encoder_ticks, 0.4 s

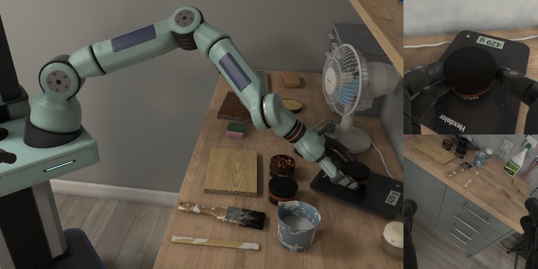R joints -3 2 1 141 75 38 -75, 474 -35 234, 42 78 -46, 90 -31 30, 152, tips 0 -92 177, 15 90 178, -15 90 178. L joints 60 50 46 82 67 -47 13, 732 741 53, 58 57 -58, 70 -71 -1, 69, tips 0 47 177, 15 -47 179, -15 -42 178. Torso joints 524. Camera 1181 -50 670, -70 49 -52, 57 82 0
2011,2069,2063,3652,2897,2480,1195,152,0,-92,177,15,90,178,-15,90,178,2734,2613,2574,2978,2807,1511,2193,69,0,47,177,15,-47,179,-15,-42,178,524

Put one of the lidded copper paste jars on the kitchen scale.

2011,2069,2063,3652,2897,2480,1195,152,0,-92,177,15,90,178,-15,90,178,2734,2614,2574,2978,2806,1511,2194,84,0,54,177,15,-55,179,-15,-53,178,524
